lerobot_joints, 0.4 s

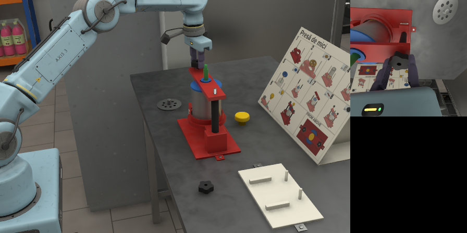R joints -40 56 -22 47 -10 94 -19, 635 362 210, 0 0 -100, -25 97 0, 36. Torso joints 529. Base. Camera 309 -951 736, 17 87 -47, 97 -22 -5
{"j1.pos": -40.1, "j2.pos": 56.3, "j3.pos": -21.9, "j4.pos": 47.5, "j5.pos": -9.9, "j6.pos": 94.2, "j7.pos": -19.0, "grip.pos": 50, "t1.pos": 529.4, "forward.pos": 0.0, "left.pos": 0.0, "turn_left.pos": 0.0}

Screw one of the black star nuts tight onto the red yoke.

{"j1.pos": -41.0, "j2.pos": 61.0, "j3.pos": -32.5, "j4.pos": 40.7, "j5.pos": -3.0, "j6.pos": 101.3, "j7.pos": 27.2, "grip.pos": 37, "t1.pos": 529.4, "forward.pos": 0.0, "left.pos": 0.1, "turn_left.pos": 0.0}
